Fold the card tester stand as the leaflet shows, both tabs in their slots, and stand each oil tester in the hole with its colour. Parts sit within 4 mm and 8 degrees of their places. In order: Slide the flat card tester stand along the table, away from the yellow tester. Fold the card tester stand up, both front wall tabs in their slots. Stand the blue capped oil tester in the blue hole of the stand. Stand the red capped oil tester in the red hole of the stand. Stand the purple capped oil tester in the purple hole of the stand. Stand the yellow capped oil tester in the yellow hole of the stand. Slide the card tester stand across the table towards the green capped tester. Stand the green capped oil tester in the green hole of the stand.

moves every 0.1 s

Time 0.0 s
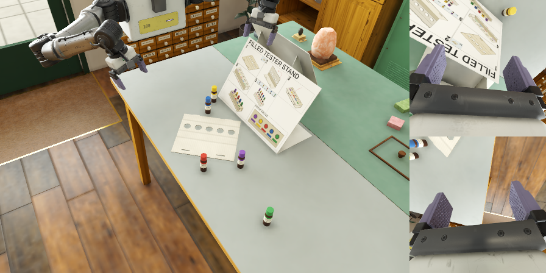C546 R440683491530595499431521430094e357672521 L557673545479595476417496555094e579658632

hold
B500496500
B500487500
B500474500
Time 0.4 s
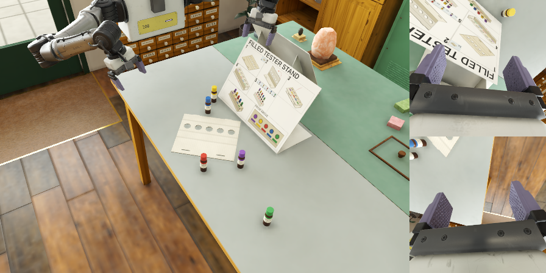C546 R437683490530595499432521430094e355672520 L555673543479595476417496555094e577658631

B500461499
B501450499
B501442499
B500437500
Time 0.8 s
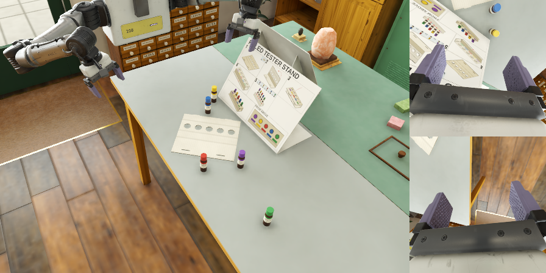C546 R418683478530595499431521430094e338672510 L535673531479595475417496556094e560658620

B500436500
B501437500
B501442499
B500450499
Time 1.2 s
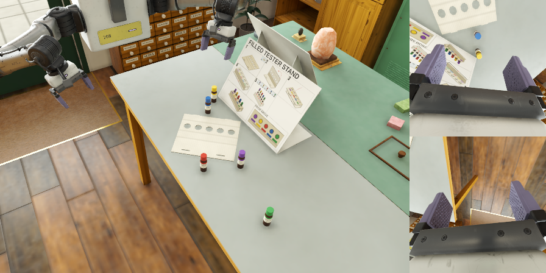C546 R394683464530595499431521431094e314672496 L511673517479595475417496556094e537658606

B500459499
B501470500
B500483500
hold
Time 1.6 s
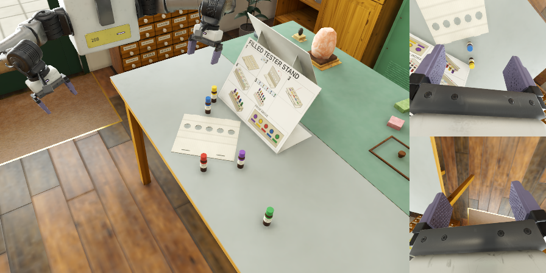C546 R384683459530595499431521431094e302672490 L502673511479595475417496556094e525657599

hold
hold
hold
hold
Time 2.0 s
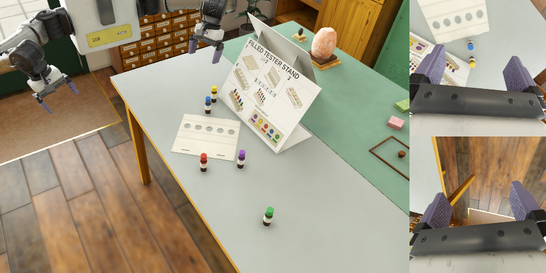C546 R385683459530595499431521431094e303672490 L503673512479595476417496556094e525657599

hold
hold
hold
hold
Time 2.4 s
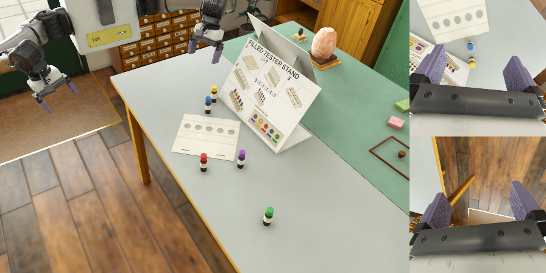C546 R385683459530595499431521431094e302672490 L502673512479595476417496556094e525658599

hold
R510502505498498497460 L502503497498498501490
R522505510495497495460 L505506492496497501500
R535509515492495492460 L509511488494495502500
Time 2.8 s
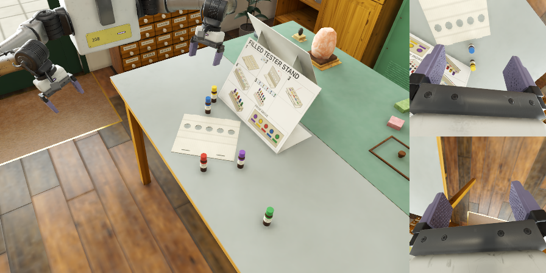C546 R391684462535594495434521428094e303673489 L504675510478593471415497553094e525659599

R544511519490493489500 L511515485493493502500
R548514521489492488460 L511519484492492502500
R548516521488493487460 L511521484491493503500
R548518521488493487460e519514495 L511524483491493503500
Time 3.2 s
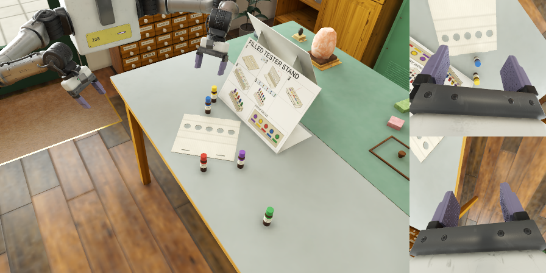C546 R411691471552584485446518418061e310678487 L509684503478588458410499544084e526664600

R549520522489493487460e521515495 L512527484491492502500
R549522522489492488460 L512529484491492502500
R548524522488492488460 L512532484491492503500
R548526522488493487461 L511534483491493503500
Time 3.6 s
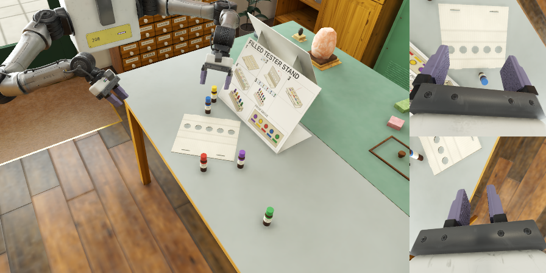C546 R432700480568571478459512410025e320686485 L514697496481581445406500533084e528673601

R548529522488493487500 L511537483491493503500
R548530522489492488500 L511540484492492502500
R546531522489493488500 L512541485492492502500
R538526518491494490500 L509535487493494502500
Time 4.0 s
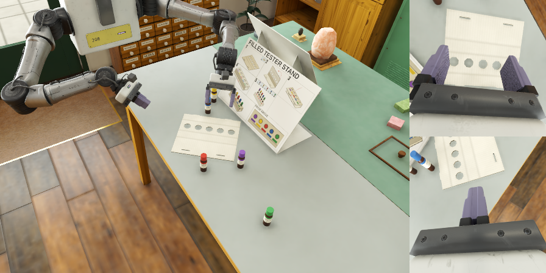C546 R452713490581554476470503405000e334700486 L518713489485573434403500523084e527683601

R527520513493496493500 L506526491495496501500
R514511506496498496500 L503513494497498501500
L501504498
hold
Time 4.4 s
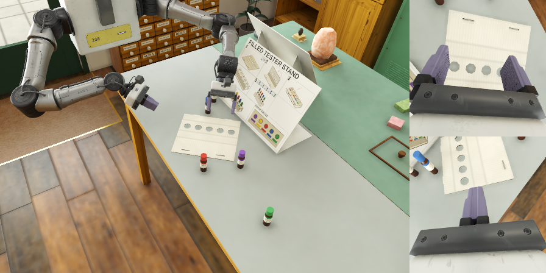C546 R457716492584549476473500404000e339706488 L519718487485571431402500520084e526688601

hold
Le501494501
Le502486501
Le502480499
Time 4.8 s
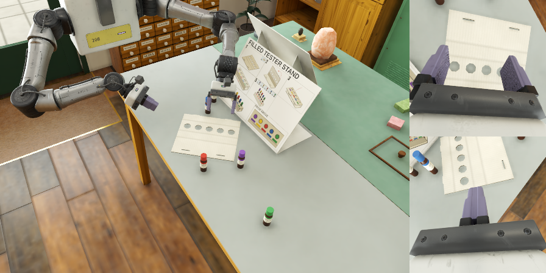C546 R457717492584549476473500404000e339706488 L520718487486571431402500520084e527685601

L500500499e501478499
Le500478497
R500501500e500503501 Le500477498
Re501504500 Le499477498
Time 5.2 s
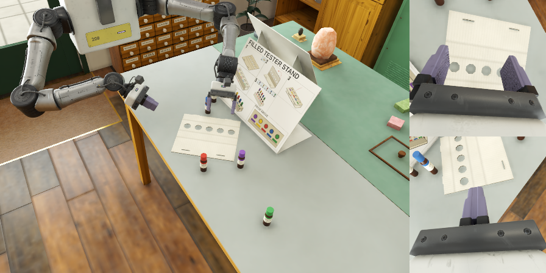C546 R457717492584549476473500404000e339706488 L519719487485571431402500520084e527675600

Le498478496
Le497476496
Le496477496
hold
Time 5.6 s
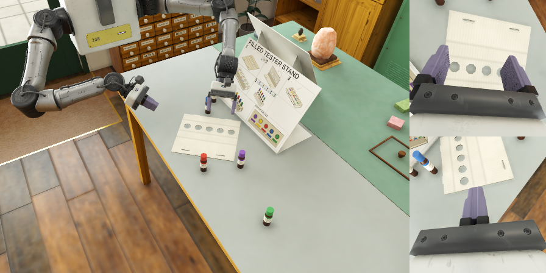C546 R457717492584549476473500404000e339707488 L520718487486571431402500520084e526666598

hold
hold
hold
L501512501
L501525502
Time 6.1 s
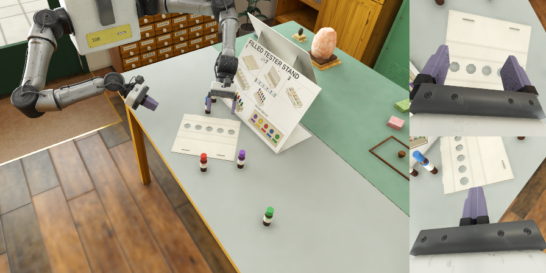C546 R457717492584549476473500404000e339707488 L520720487485571431402500520084e526666598

L501535502500499499500
R500500500 L501538502e499516495
L502538502e498516494
L502535502
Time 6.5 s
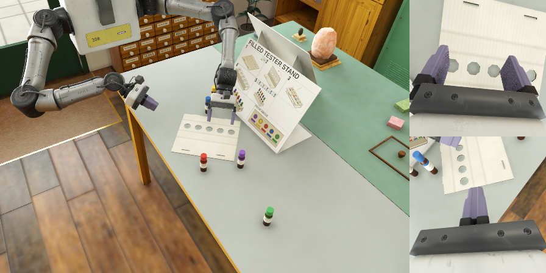C546 R457717492584549476473500404000e339707488 L520734488487571431402500519084e525673596

L501527501
L500519500
L500512500
L500507500
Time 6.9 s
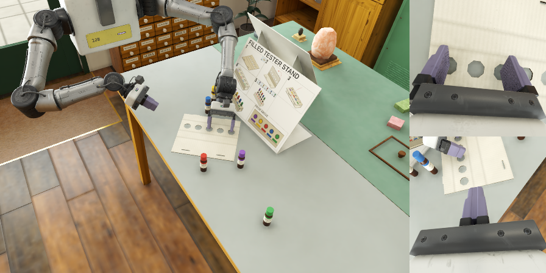C546 R457717492584549476473500404000e339707488 L520745488487571431402500519084e525678595

L500504500
hold
hold
L500500500500500500471
hold
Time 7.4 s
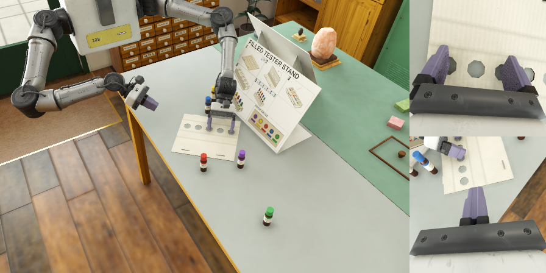C546 R457717492584549476473500404000e339707488 L520745488486571431402500519084e525679595

hold
hold
hold
hold
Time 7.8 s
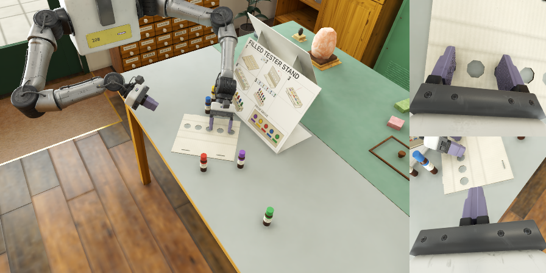C546 R457717492584549476473500404000e339707488 L520745488486571431402500520066e525679595

hold
hold
hold
L500497500
L499493500
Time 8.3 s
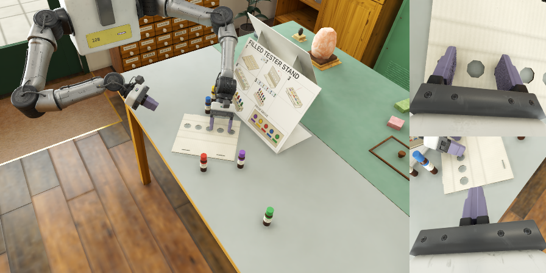C546 R457717492584549476473500404000e339707488 L520745488487571431402500519063e525679595

L491492500500502500500
L481494500500506500500
L468496500500511500500
L459497500500515500500
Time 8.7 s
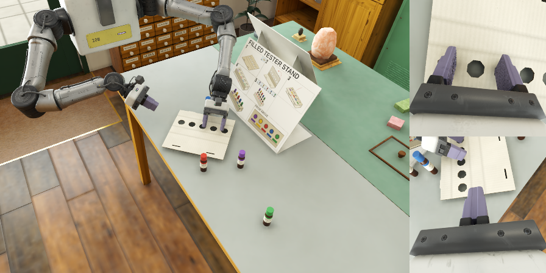C546 R457717492584549476473500404000e339707488 L510742488479571433405501531063e525677595

L456498498500518501500
L459499496500520501500
L467500493500520500500
L475500491500520500500
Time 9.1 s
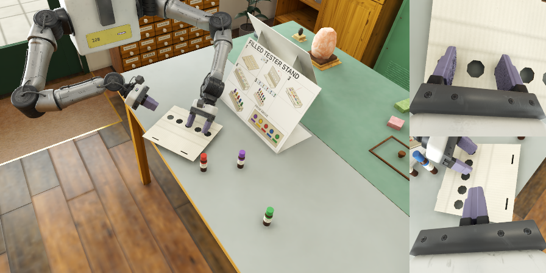C546 R457717492584549476473500404000e339707488 L495742486461571442418501557063e523683591

L484500489500520500500
L491501487500520500500
L500502484500519500500
L507504483500519500500
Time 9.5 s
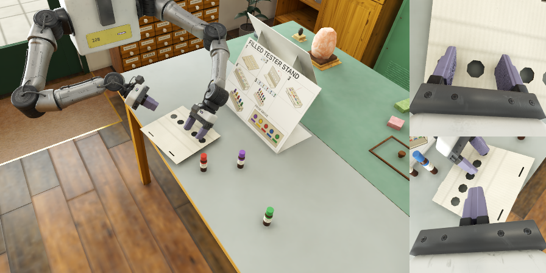C546 R457717492584549476473500404000e339707488 L492742480445571456438500578063e516691582

L510505485500516500500
L510505489500511500500
L506504494
L502502498
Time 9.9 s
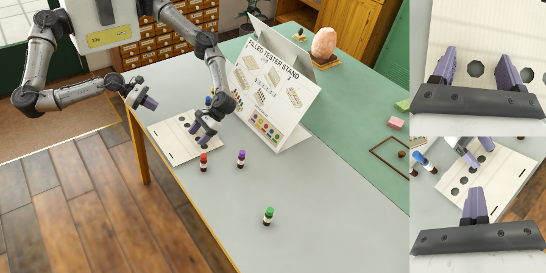C546 R457717492584549476473500404000e339707488 L495744476439571464449500586063e506695571

L501500500500500499500
hold
L500500500
L500503500
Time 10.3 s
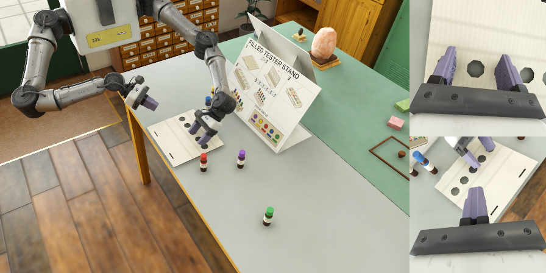C546 R457717492584549476473500404000e339707488 L495744476440571464449501586063e506694571

L500505500500500500516
hold
L500501500
hold
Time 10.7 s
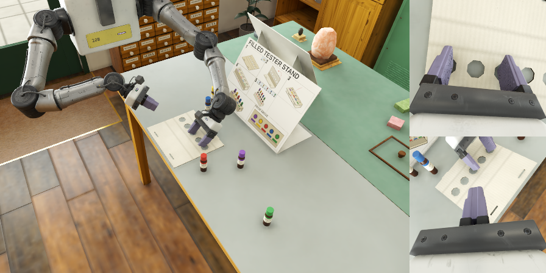C546 R457717492584549476473500404000e339707488 L495745476440571464449500586078e505695571

hold
hold
L500499500
L500492500
L500484500
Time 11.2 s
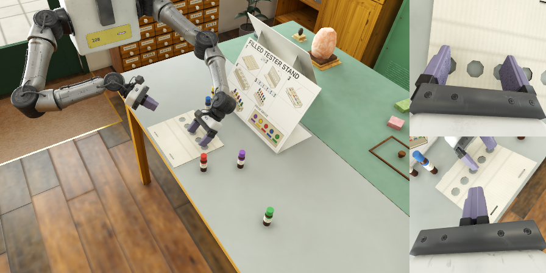C546 R457717492584549476473500404000e339707488 L495744476440571464449501586079e506695571

L500474500
L500468501500499500500
L500467504500494500500
L499471509500488500500e524477525
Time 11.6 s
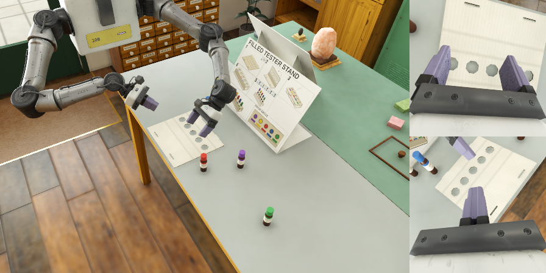C546 R457717492584549476473500404000e339707488 L495730477442571460444501583079e511688575

L498478514500481500500
L498484516500477501497
L497490518500475501500
L497492518500475500500
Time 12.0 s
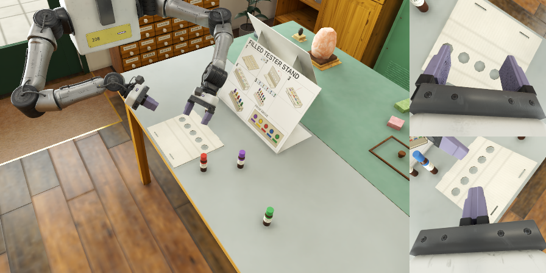C546 R457717492584549476473500404000e339707488 L494724484459571443419501559079e522677589

L497495518500476500500
L497496517500477501497e502454511
L498497516500479501500e496451505
L499497514500482500500e495464503
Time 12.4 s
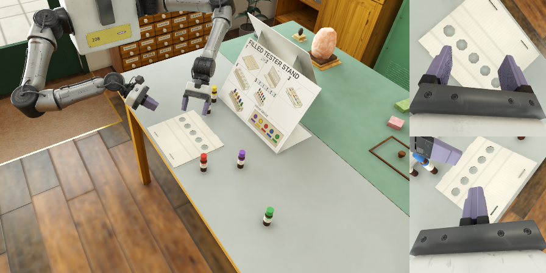C546 R457717492584549476473500404000e339707488 L493722492479571432405501530075e523659595

L498499513500483500500e501489507
L498499515500481501500
L499498518500477501500
L499496519500474500497
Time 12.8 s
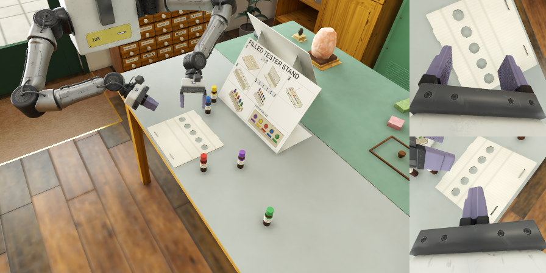C546 R457717492584549476473500404000e339707488 L493722499500571429400500500075e525659599

L499496519500473500500e503508504
L498496520499474500500e501502501
L498496521499474500500
R499502500 L499497519500477500500
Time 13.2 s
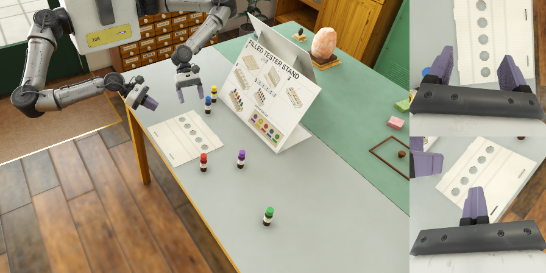C546 R457717492584549476473500404000e339706488 L492720508527570434407500463072e526662600

R497504500 L499499516501481500500
R497504500 L499499510501487500500
R498502500
L500500500500499500500
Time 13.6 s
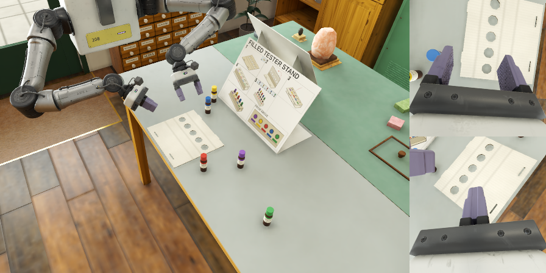C546 R456718492584549476473500404000e338707488 L492719511536570439414500449072e525662598

L500500500
hold
R500508500 L500508500
R501522499 L501519500e500509497
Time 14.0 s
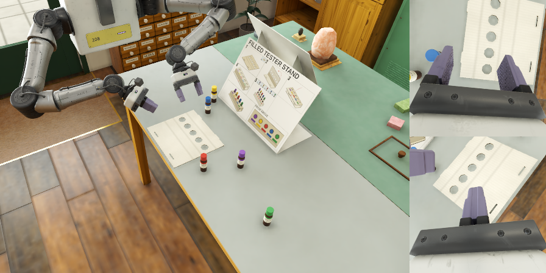C546 R456720492584549476473500404000e338708488 L492722511536570439414500449072e525663598

R501535499 L501530500e499515494
R501543499500499500500 L501536500e498520492
R501541500 L500538500500499500500e498521492
R501534500 L500535500
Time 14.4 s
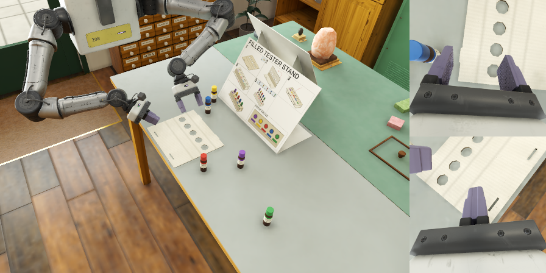C546 R457735491584549477474500404000e337716492 L492735511537570439414500449072e525670595

R500526500 L501528499
R500520499 L501521500
R500517499 L500514500
R500514500 L500509500500500500476
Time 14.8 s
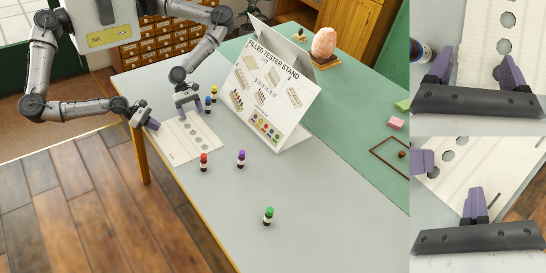C546 R458744491585547477474500403000e337721494 L492745511537570439414500448072e524677594

R498514500 L500505500
hold
R497514503
hold
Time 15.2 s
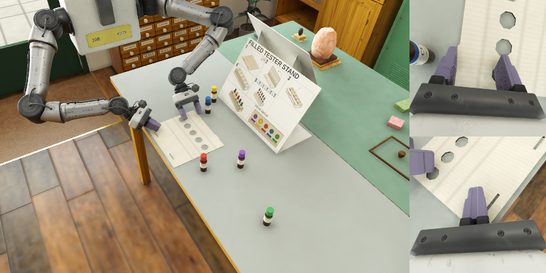C546 R458744491586546477474500403000e336722495 L492745510537570439414500448060e524678594

hold
hold
hold
hold
L499499502502499497500
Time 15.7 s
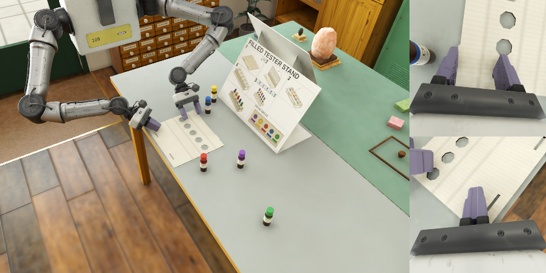C546 R458744491586546477474500403000e336722495 L492745510536570439414500449058e524678594

L498493502505499492500
Re501501501 L496485501509499486500e488480478
L494480499512499481500e482474469
Re500504503 L492477497514499478500e476474464
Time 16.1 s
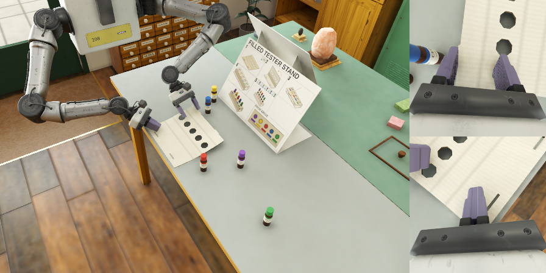C546 R458744491586546477474500403000e336721495 L491739510553568449418528451058e520671585

L489476495515499476500e472476463
L488477495513500477500e468480464
L488481495510500481514
L495493499503500494500
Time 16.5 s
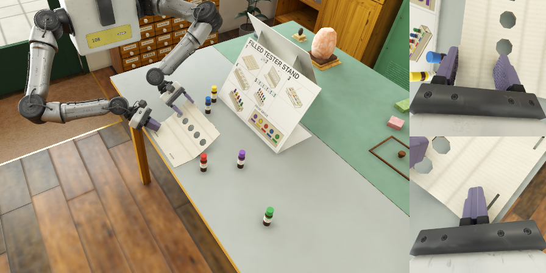C546 R458744491586546477474500403000e336723495 L487731507572557461431560459058e507662571

L504508504492500512500
L510518508486500523500
L511523509485500525500
L508520507485500525500e528521539
